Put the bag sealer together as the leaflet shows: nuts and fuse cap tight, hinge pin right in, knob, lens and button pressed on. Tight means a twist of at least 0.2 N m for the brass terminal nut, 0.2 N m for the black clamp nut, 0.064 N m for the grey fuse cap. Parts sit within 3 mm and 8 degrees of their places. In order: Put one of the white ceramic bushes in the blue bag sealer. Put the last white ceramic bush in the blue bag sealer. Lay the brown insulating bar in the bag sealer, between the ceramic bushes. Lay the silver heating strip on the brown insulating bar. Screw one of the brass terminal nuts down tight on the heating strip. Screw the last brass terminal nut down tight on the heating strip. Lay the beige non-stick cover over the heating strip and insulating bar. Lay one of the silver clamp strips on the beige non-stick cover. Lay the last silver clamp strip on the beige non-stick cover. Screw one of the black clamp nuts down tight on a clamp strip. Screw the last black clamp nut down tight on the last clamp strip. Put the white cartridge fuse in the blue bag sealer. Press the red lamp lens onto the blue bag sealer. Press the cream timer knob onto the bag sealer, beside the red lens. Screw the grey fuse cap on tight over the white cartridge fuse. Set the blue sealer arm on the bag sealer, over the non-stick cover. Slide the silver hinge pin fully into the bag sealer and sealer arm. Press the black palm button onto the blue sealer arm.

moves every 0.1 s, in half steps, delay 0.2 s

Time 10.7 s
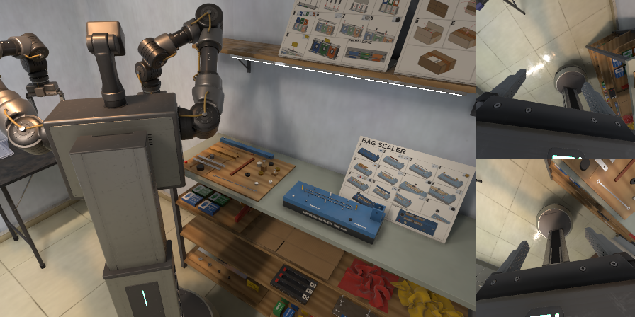C531 R423631533500600500599500515110e480539549 L299632572500600500599500515110e285553512

B500500464
L496500500 B500500476
L496500498 B500500489
R496498500 L494500496
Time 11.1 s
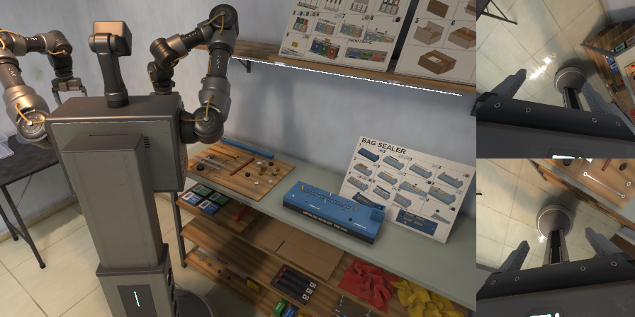C531 R432631531500600500600500503110e491539540 L313632585500600500600500504110e293553526

hold
hold
hold
hold
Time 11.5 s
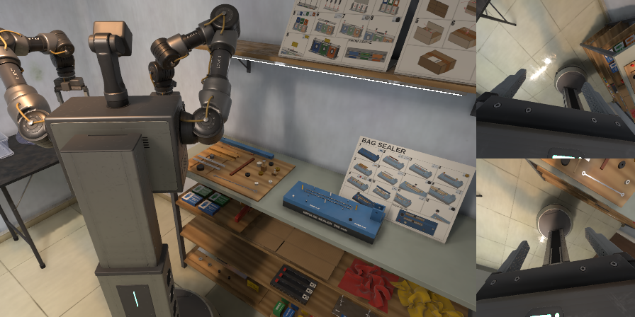C531 R431631531500600500600500503110e491539540 L313632585500600500600500504110e293553526

E496501
E476507
E445517
E414527
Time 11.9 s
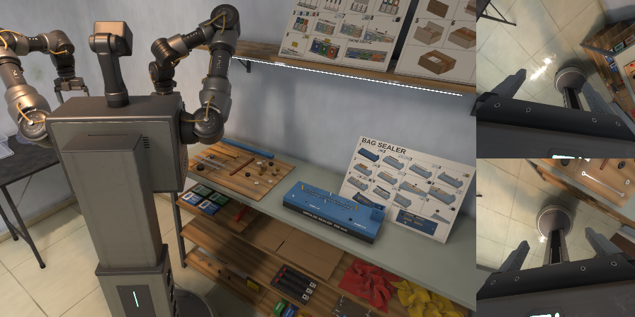C531 R431631531500600500600500503110e491539540 L313632585500600500600500504110e292553526

E398532
E402530
E427522
hold
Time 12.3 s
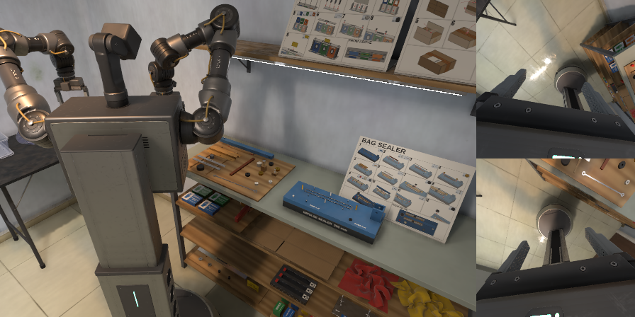C531 R431631532500600500600500503110e491539540 L313632585500600500600500504110e292553526

hold
hold
hold
hold
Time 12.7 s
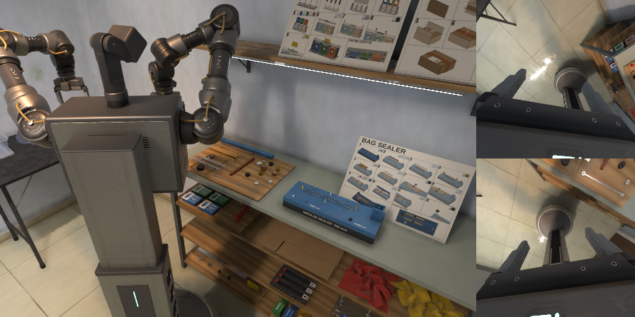C531 R431631531500600500600500503110e491539540 L313632585500600500600500504110e292553526

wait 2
R502510511500504500500
R506524525500508500500
R511546545500516500500
R516564561500524500500
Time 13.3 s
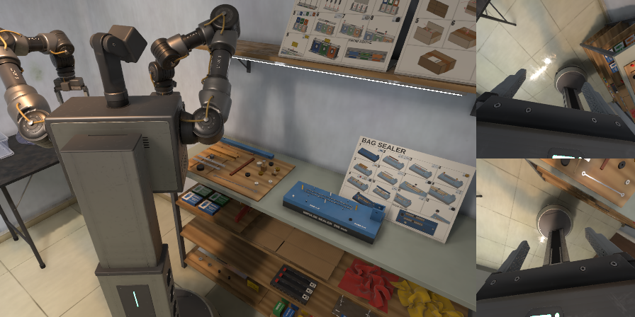C531 R432633533500600500600500501110e491541542 L313632584500600500600500504110e292553526

R522574571500528500500
R526576573500528500500e513560541
R529576571503528501500
R535578570503528501500
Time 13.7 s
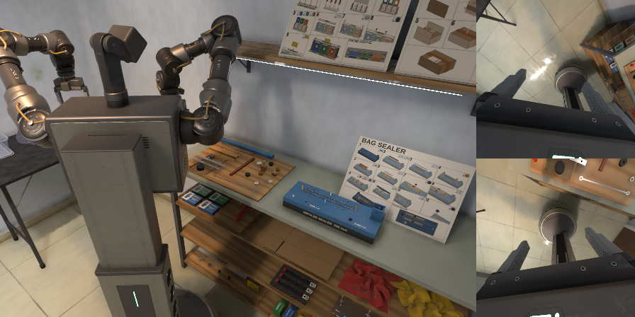C531 R435646546500600499599500484110e493553552 L313632585500600500600500504110e292553526

R542580566502530499500
R547580563500530500500
R552580560501530502500
R557580556503530501460
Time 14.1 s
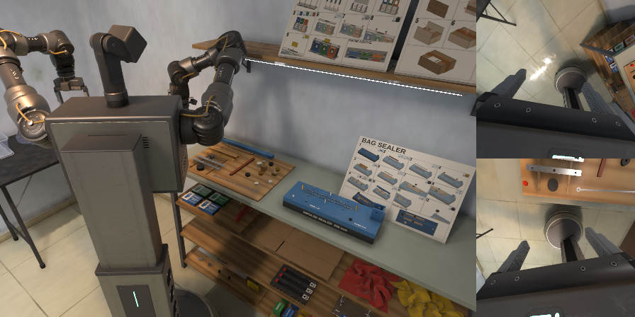C531 R443663560500600499593499463110e499568558 L313632584500600500600500504110e292553526

R561578552503528501460e542558507
R566576547502530499460
R571570544502532499460
R580566540503534501460
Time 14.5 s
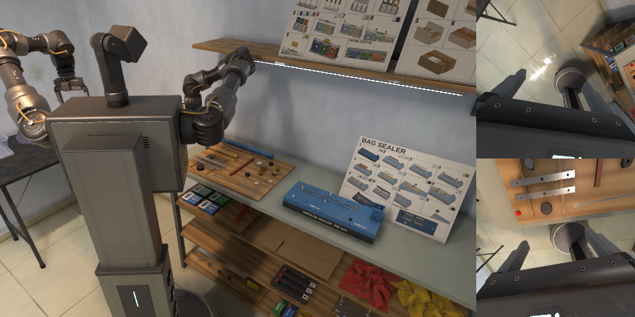C531 R455680572500600499583500444096e508581561 L313632585500600500600500504110e292553526

R590556532501534502460
R595546527500536500465
R601532516502538499500
R601516509502538499500
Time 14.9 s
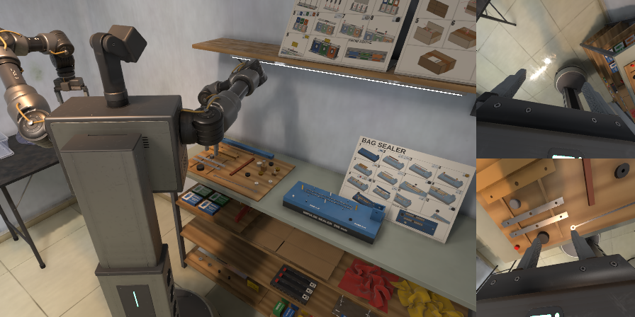C531 R473694580500600499567500425045e521591557 L313632585500600500600500504110e292553526

R604506498500538500500e579520450
R600502488500538500500
R603500478502538499500
R599498471502538499500
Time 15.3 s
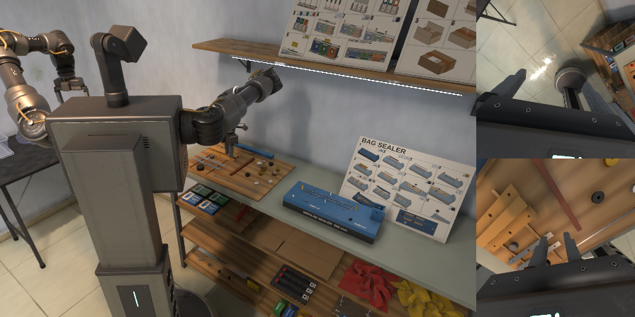C531 R495697581500600499543500410031e537596547 L313632585500600500600500504110e292553526

R594500458500538500500e572522426
R589500451500538500500e567524422
R587500443500538500500
R579500438500538500500
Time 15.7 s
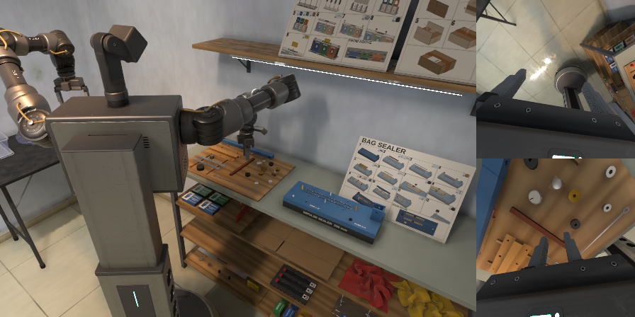C531 R519697572500600500512500401031e553599531 L313632585500600500600500504110e292553526

R574504430499538498500
R564510424499536498500
R548526432500530500500
R532540448500522500500
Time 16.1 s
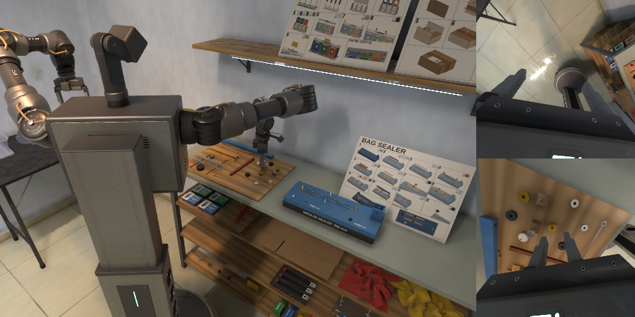C531 R535698558500600500484500401031e564602512 L313632585500600500600500504110e292553526

R518536468500514500500
R509522480500508500500
R504510491
hold
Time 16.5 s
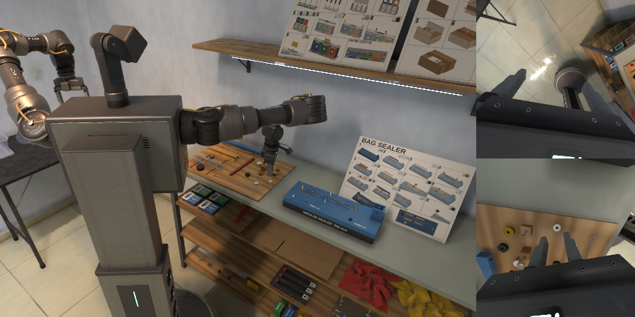C531 R539705550500600500472500404031e567606504 L313632584500600500600500504110e292553526

hold
hold
hold
R500510500
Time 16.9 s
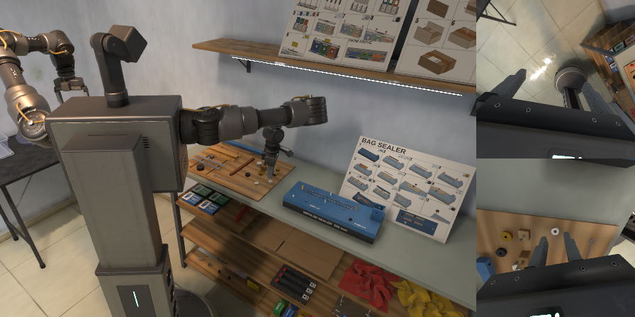C531 R539706549500600500472500404031e567606504 L313632584500600500600500504110e292553526

R500522500
R500534500
R501540502
R502534499
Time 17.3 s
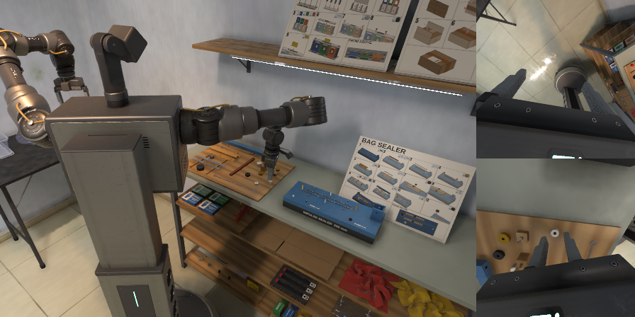C531 R539710549500600500472500404031e567607506 L313632584500600500600500504110e292553526

R500522500
R499510498
R499502498500500500500
hold
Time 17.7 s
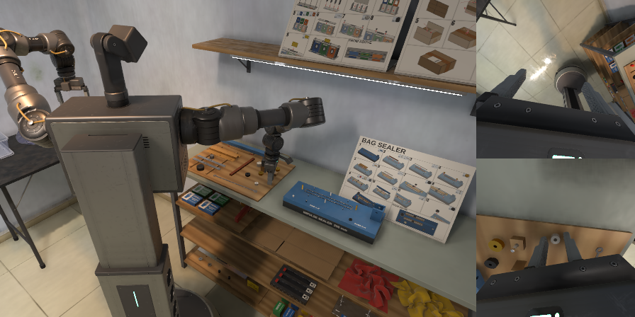C531 R540715549500600500472500404031e566609508 L313632585500600500600500504110e292553526

R500498500500502500482
hold
hold
R500500500
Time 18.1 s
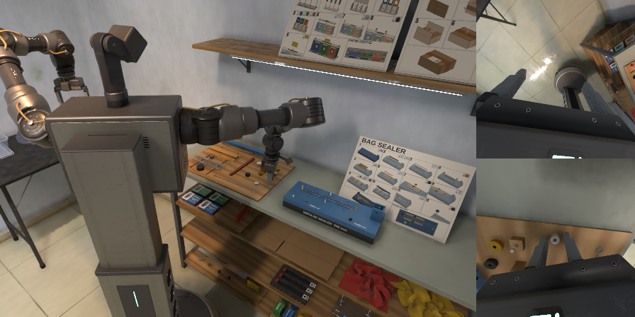C531 R540715549500600500471500404023e566609508 L313632585500600500600500504110e292553526

hold
hold
R500500500500498500496
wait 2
R500488500
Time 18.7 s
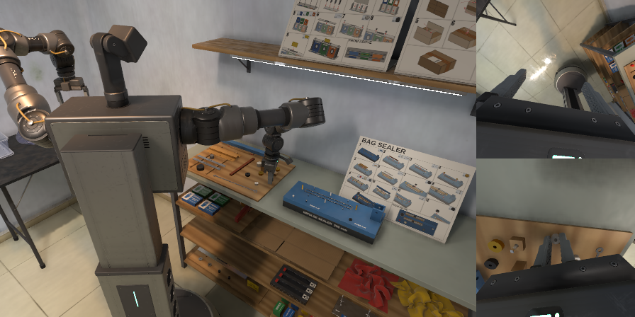C531 R540715549500600500472500404017e566609508 L313632585500600500600500504110e292553526

R502474499500502500500
R515458486500506500500
R532450471499510498500
R549452454498516501500
